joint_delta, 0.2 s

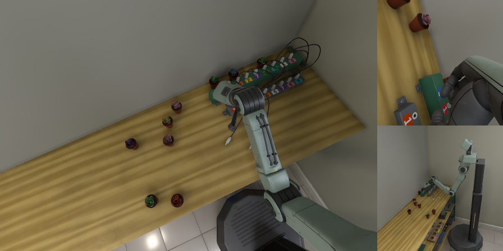R joints 6 17 110 -3 -87 -38, 654 -81 122, 8 -43 -90, 93 37 -9, 14, tips 22 33 129, 23 80 130, 8 53 89, -14 48 80. Torso joints 691. Base. Camera 347 191 840, 38 -8 -92, -45 -88 -11

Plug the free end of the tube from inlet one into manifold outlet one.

R548493513605449498501i500500500m500500500r500500500 B500500500
